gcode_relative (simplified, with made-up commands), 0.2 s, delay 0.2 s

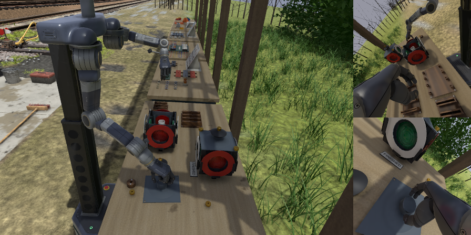R 418 -359 43, 0 0 -100, 100 -1 0, 53, tips 15 13 124, 24 81 126, 6 81 125, -10 40 66, -21 39 59. L 364 382 304, 0 0 -100, -17 98 0, 15, tips 15 -32 124, 24 -62 126, 7 -62 125, -10 -40 66, -22 -39 60. Base. Camera 468 -1160 841, 1 87 -48, 100 2 5

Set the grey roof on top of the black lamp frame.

T1 G91 G1 X0.1 Y-0.3 Z-4.3 A0.0 B0.0 C0.0 S27.1
T1 M100 (thumb) 1.6 15.9 -3.9
T1 M100 (index) -1.4 -5.8 -1.3
T1 M100 (middle) 0.0 -5.9 -2.3
T1 M100 (ring) 0.0 0.3 -2.2
T1 M100 (little) 0.2 0.0 -2.1
T2 G91 G1 X0.0 Y0.0 Z0.0 A0.0 B0.0 C0.0 S15.6
